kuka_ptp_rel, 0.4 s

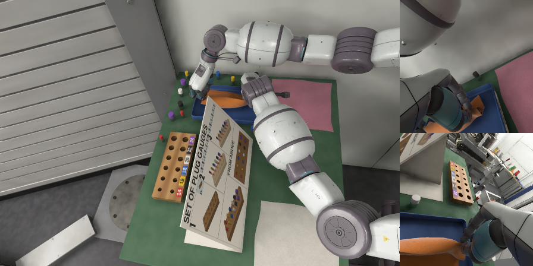R joints 67 16 -21 39 51 -71 -68, 921 -265 76, 10 -15 -98, 47 88 -9, 0, tips 21 52 151, 31 67 155, 6 62 152. L joints 60 1 -60 69 50 -52 -18, 733 -285 76, 14 -9 -99, -38 92 -14, 0, tips 22 -51 151, 29 -69 153, 7 -64 153. Torso joints 554. Base. Camera 596 404 945, 27 -47 -84, -94 -30 -14

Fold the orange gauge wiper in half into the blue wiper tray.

R: PTP_REL {A1 -0.19, A2 -1.36, A3 0.85, A4 -2.63, A5 1.53, A6 1.37, A7 -2.66}
L: PTP_REL {A1 0.16, A2 0.32, A3 -0.80, A4 -1.20, A5 -0.16, A6 -2.21, A7 0.06}
